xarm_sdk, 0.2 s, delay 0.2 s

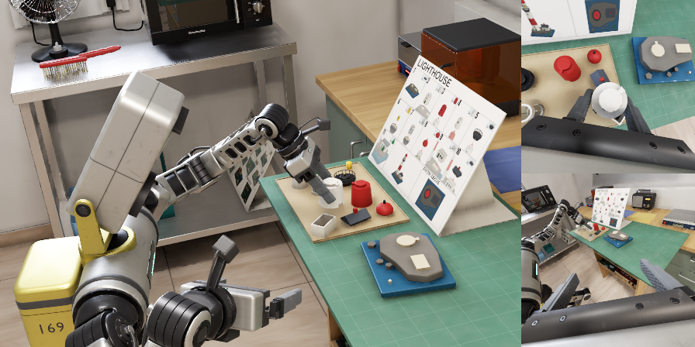R 304 -285 278, 43 80 -42, 89 -46 5, 110. L 478 316 95, 54 -12 -83, -22 -97 0, 54. Base. Camera 334 -1180 927, 0 89 -46, 99 -5 -10
right.set_servo_cartesian([304.2, -284.9, 278.4, 173.2, -64.9, 68.9])
right.set_gripper_position(850)
left.set_servo_cartesian([477.9, 316.3, 94.7, -179.9, -33.9, -13.1])
left.set_gripper_position(416)
base.move(0.0, 0.0, 0.0)

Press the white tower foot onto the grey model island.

right.set_servo_cartesian([304.1, -284.9, 278.4, 173.2, -65.0, 69.0])
left.set_servo_cartesian([504.4, 276.8, 92.3, -179.9, -34.2, 4.1])
left.set_gripper_position(339)
base.move(-0.1, -0.1, 0.0)
